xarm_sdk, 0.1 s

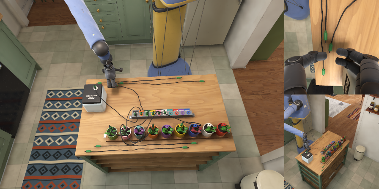R 433 -728 940, 0 0 -100, 93 -36 0, 23, tips 0 -24 158, 15 22 160, -15 22 160. Base. Camera 1235 -769 2071, -48 15 -87, 37 93 -4
arm.set_servo_cartesian([433.4, -727.7, 939.6, -179.8, -0.1, 68.7])
arm.set_gripper_position(129)
arm.move_thumb(0.0, -23.7, 158.3)
arm.move_index(15.2, 22.0, 159.9)
arm.move_middle(-15.2, 22.0, 160.0)
base.move(0.0, 0.0, 0.0)

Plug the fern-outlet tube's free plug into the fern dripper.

arm.set_servo_cartesian([437.6, -726.4, 932.1, -179.7, -0.1, 66.7])
arm.set_gripper_position(128)
arm.move_thumb(0.0, -24.0, 158.3)
arm.move_index(15.2, 22.6, 160.1)
arm.move_middle(-15.2, 22.7, 160.0)
